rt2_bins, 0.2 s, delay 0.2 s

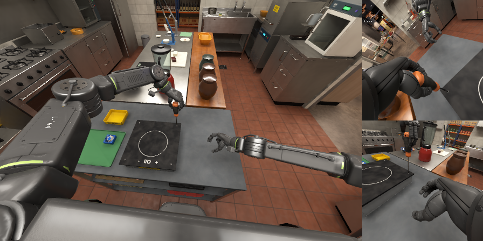R 419 -117 173, -13 51 -85, 97 25 1, 44, tips 12 11 104, 20 67 105, 5 68 105, -8 34 55, -18 33 50. L 583 80 251, 0 1 -100, 13 99 1, 26, tips 13 -18 104, 20 -57 105, 5 -57 105, -9 -36 47, -18 -35 43. Base. Head 6 51. Camera 130 6 721, 62 6 -78, 10 -99 0

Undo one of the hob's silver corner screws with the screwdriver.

0 128 128 128 128 128 128 115 128 128 128 128 128 128 128 128 128 128 128 128 128 128 128 128 127 128 128 128 187 219 128 128 128 128 128 128 128 128 128 128 128 128 128 128 128 128 128 128 128 128
